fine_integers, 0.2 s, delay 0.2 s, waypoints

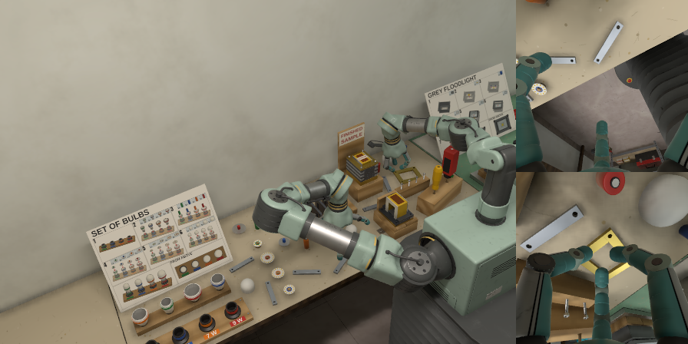R 662 -261 60, 3 -23 -97, 13 -96 23, 24, tips 0 -22 146, 17 9 146, -16 9 146. L 389 200 149, 0 0 -100, 0 -100 0, 142, tips 0 112 126, 61 -35 147, -62 -36 147. Base. Camera -520 794 1344, 72 -28 -63, -44 -89 -12
66186,-26062,5963,29055,1972,176,2379,0,-2151,14601,1697,932,14560,-1636,929,14562,38936,20022,14908,31399,-58,-31,14210,0,11189,12616,6115,-3523,14693,-6156,-3562,14663,0,0,0

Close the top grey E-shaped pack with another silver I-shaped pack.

66119,-26140,5730,29113,1933,206,2967,0,-2314,14662,2024,1124,14670,-1954,1109,14673,38912,20015,14911,31296,-63,20,14210,0,11183,12622,6111,-3513,14701,-6228,-3509,14655,3,7,4
